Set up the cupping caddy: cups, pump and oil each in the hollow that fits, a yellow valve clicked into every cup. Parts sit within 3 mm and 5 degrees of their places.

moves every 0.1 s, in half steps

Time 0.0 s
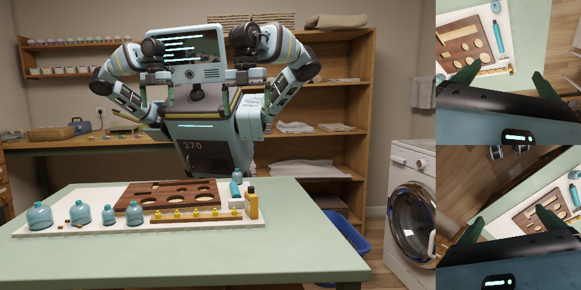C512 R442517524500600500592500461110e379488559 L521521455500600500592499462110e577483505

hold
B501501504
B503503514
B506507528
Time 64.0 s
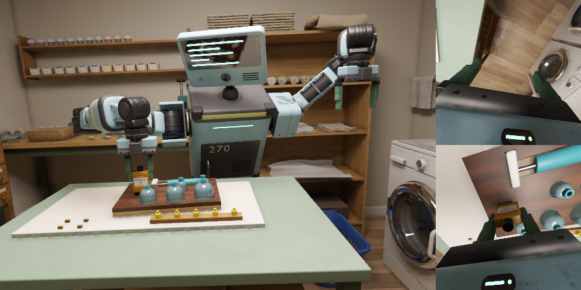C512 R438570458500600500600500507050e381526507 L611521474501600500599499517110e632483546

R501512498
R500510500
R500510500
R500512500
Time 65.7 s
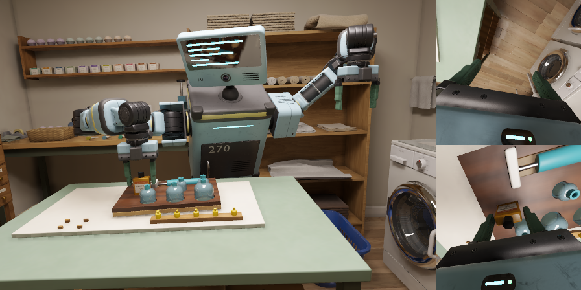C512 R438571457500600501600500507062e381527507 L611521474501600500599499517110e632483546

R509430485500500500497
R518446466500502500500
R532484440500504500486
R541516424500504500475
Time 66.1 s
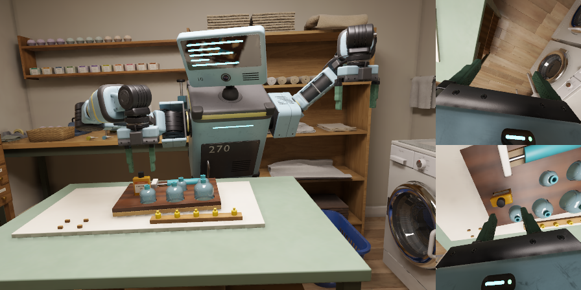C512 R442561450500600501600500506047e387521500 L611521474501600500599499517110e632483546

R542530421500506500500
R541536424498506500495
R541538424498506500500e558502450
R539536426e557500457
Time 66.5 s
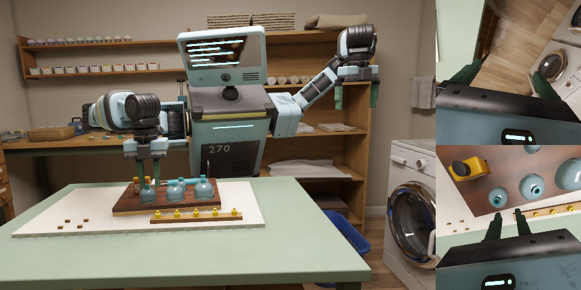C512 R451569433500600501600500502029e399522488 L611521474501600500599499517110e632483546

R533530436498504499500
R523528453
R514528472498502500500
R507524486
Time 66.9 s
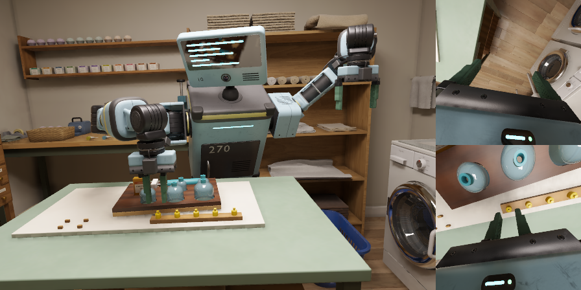C512 R457575422500600501600500500029e408523482 L611521474501600500599499517110e632483546

R503522495
R500518500
R500512500
hold
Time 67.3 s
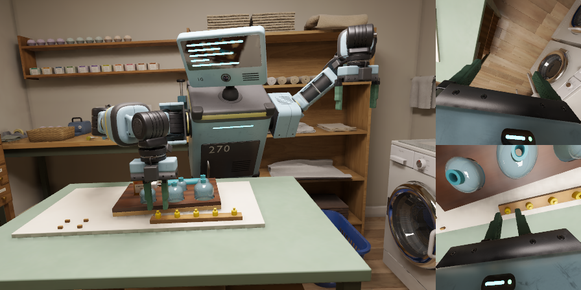C512 R457579422500600500600500500029e408525481 L611521474501600500599499517110e632483546

R500502500
hold
hold
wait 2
R498512499
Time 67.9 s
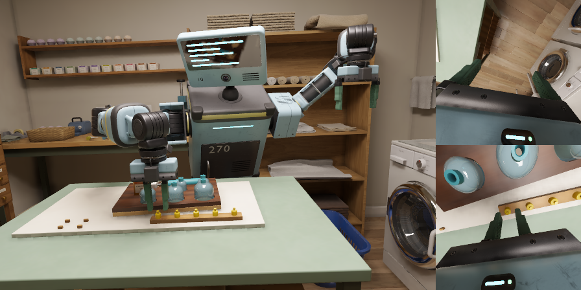C512 R457579422500600500600500500029e408525481 L611521474501600500599499517110e632483546

R496524499
R496524501
R498518500
R500510500
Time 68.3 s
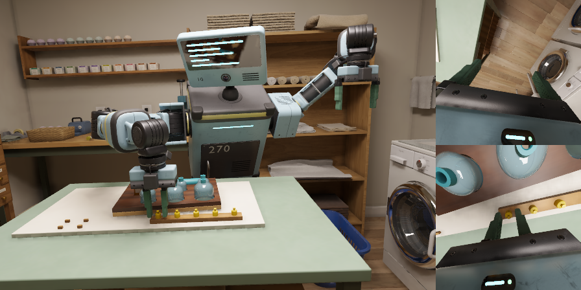C512 R456584422500600500600500500029e408527481 L611521474501600500599499517110e632483546

R502506500
hold
R500500500500500500471
hold
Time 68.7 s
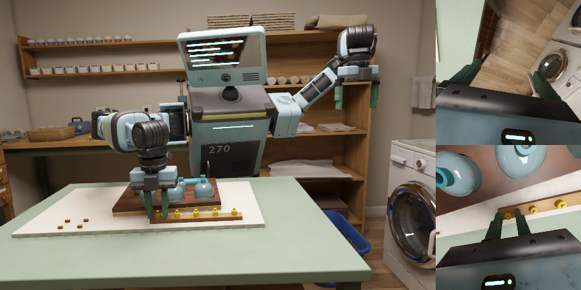C512 R456584422500600500600500500021e408528481 L611521474501600500599499517110e632483546

hold
hold
hold
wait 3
R500482500
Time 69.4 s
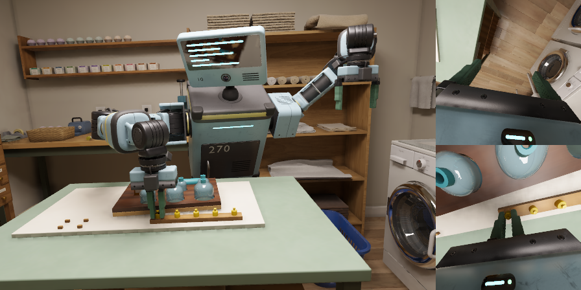C512 R456584422500600500600500500014e408528481 L611521474501600500599499517110e632483546

R499462502
R490456519
R481460538
R472454554
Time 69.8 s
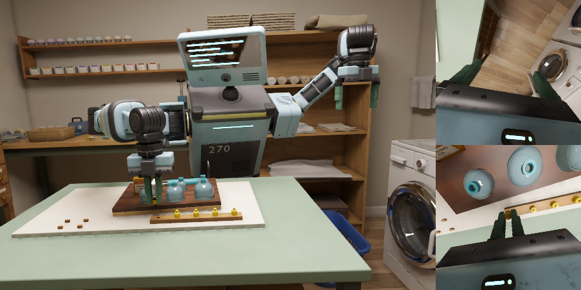C512 R454575427500600500600500500014e404525484 L611521474501600500599499517110e632483546

R468446562
R470448559e456476540
R472454554e464480536
R480464542
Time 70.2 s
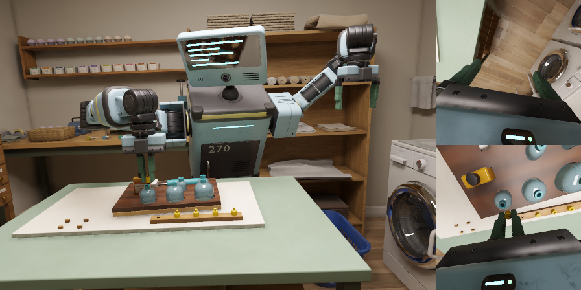C512 R447564440500600500600500500014e394520492 L611521474501600500599500517110e632483546

R485478529
R493496514
R497512505
R500514500
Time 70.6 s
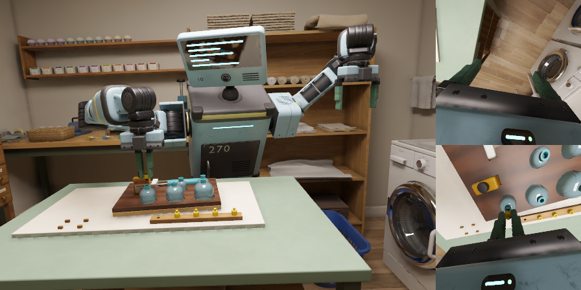C512 R446563442500600500600500500014e392521495 L611521474501600500599499517110e632483546

R500508500
R500504500
hold
hold
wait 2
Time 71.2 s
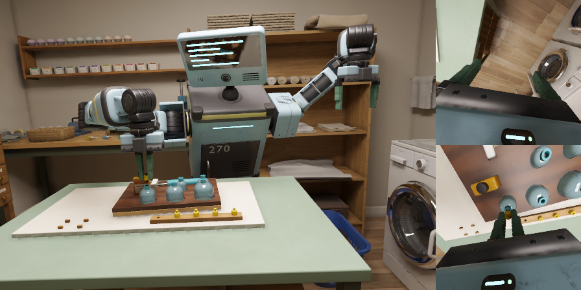C512 R446564442500600500600500500014e391521495 L611521474501600500599499517110e632483546

R500506498
R498510499
R498510499
R500508500
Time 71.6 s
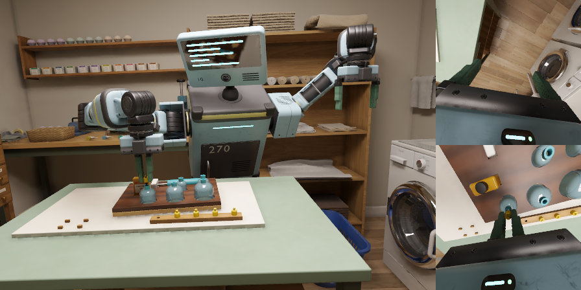C512 R446566442500600500600500500014e391522495 L611521474501600500599499517110e632483546

R500510500
R500514500
R500518500
R500526500
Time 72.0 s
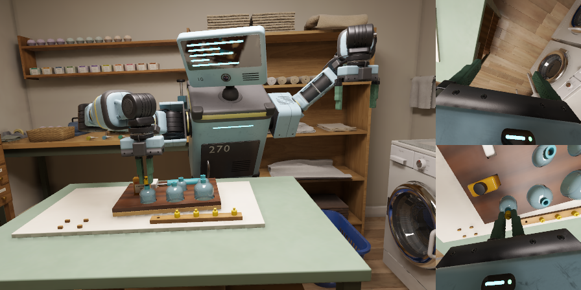C512 R446567442500600499600500500014e391522495 L611521474501600500599499517110e632483546

R500534500
R500536500
R500532500
R500528500
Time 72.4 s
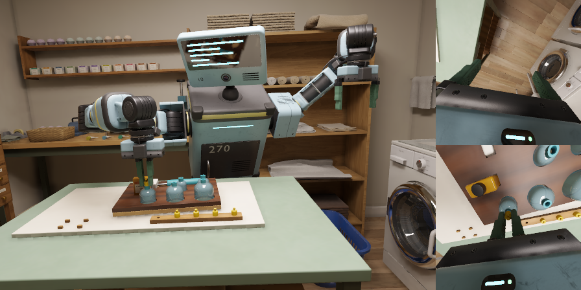C512 R446569442500600499600500499014e391523495 L611521475501600500599500517110e632483546

R500516500
R500504500
R500498500
R500492500
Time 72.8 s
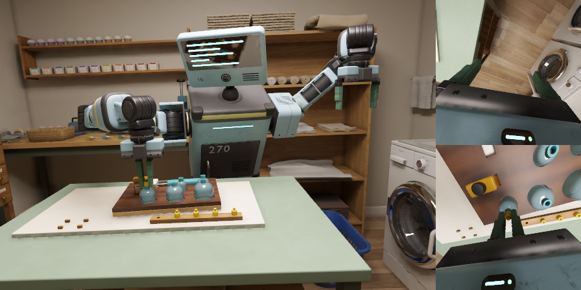C512 R446569442500600500600500500013e391523495 L611521474501600500599499517110e632483546

hold
hold
R500498500
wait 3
R500504500
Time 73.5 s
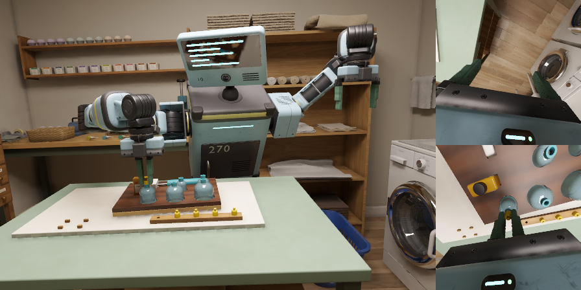C512 R446568442500600500600500500013e391523495 L611521474501600500599499517110e632483546

R500508500500500500514
R500508500
hold
hold
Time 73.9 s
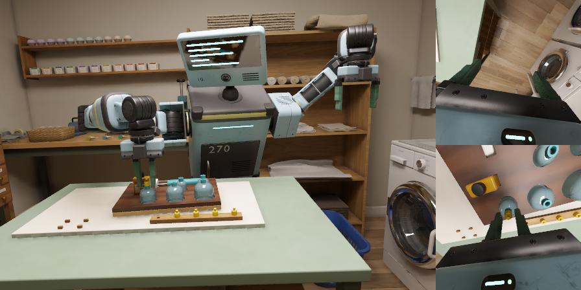C512 R446569442500600500600500500027e391523495 L611521474501600500599499517110e632483546

R500496500
R500478500
R503458497e508476498
R519454485
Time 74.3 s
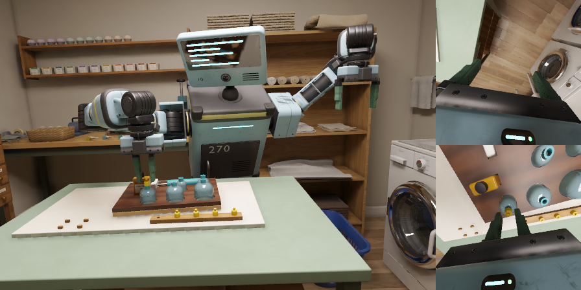C512 R446564442500600500600500500027e392521495 L611521474501600500599499517110e632483546

R536466470
R547500459
R554532451500500500503
R555550449
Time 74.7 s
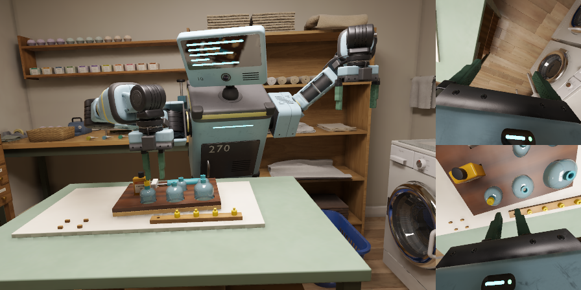C512 R455563434500600500600500500028e402519487 L611521474501600500599499517110e632483546

R554552451
R547546457
R540538463
R530528472
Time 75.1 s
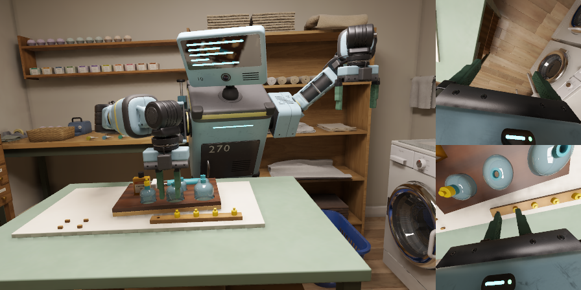C512 R466573424500600500600500500030e413523479 L611521474501600500599499517110e632483546

R522522482
R512518491
R503518497
R500514500
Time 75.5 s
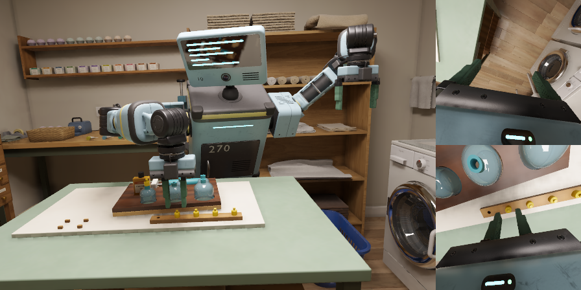C512 R469578422500600500600500500030e416525477 L611521474501600500599499517110e632483546

R498508500
hold
R500502500
hold
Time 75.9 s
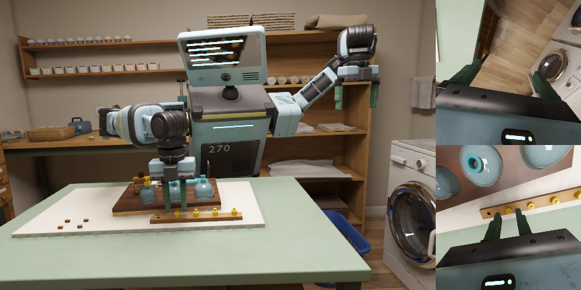C512 R469579422500600500600500500030e416525477 L611521474501600500599499517110e632483546

hold
hold
R502510500
R502522500
R500524500
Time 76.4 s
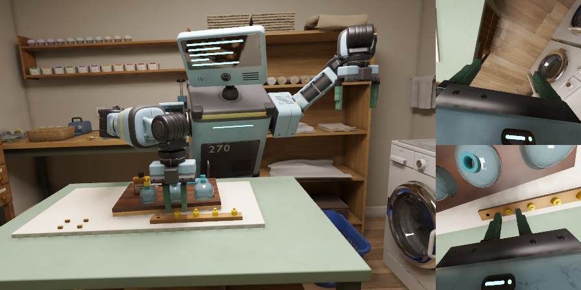C512 R469581421500600500600500500030e416527477 L611521474501600500599499517110e632483546

R500518500e498498500
R500512500e502498500
hold
R500502500
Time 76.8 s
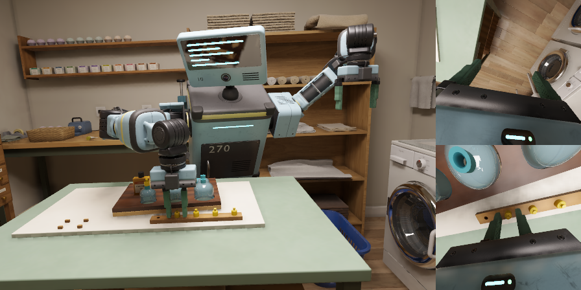C512 R469584422500600500600500500030e416527477 L611521474501600500599499517110e632483546

hold
R500500500500502500470
hold
R500500500500500500500
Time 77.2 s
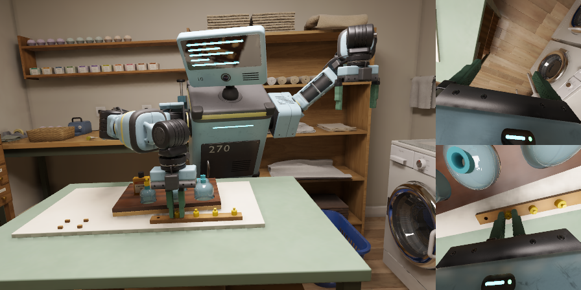C512 R469584422500600500600500499014e416527477 L611521474501600500599499517110e632483546

hold
hold
hold
R500480500
R499460502
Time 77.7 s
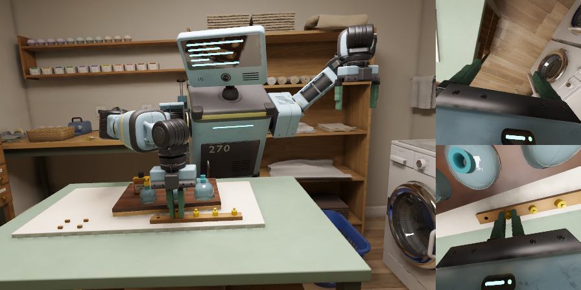C512 R469583422500600500600500499014e416526477 L611521474501600500599499517110e632483546

R499448513
R496448526
R490446550
R487446569
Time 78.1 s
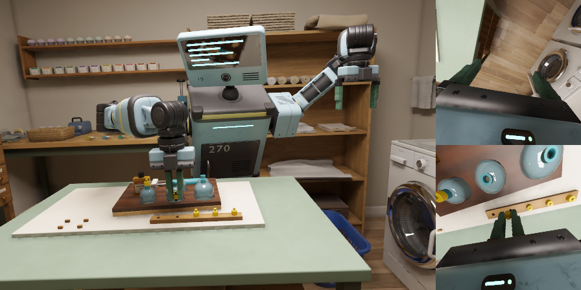C512 R468571427500600500600500499014e412522480 L611521474501600500599500517110e632483546

R488452573
R489458565e466476527
R490468550
R494478534
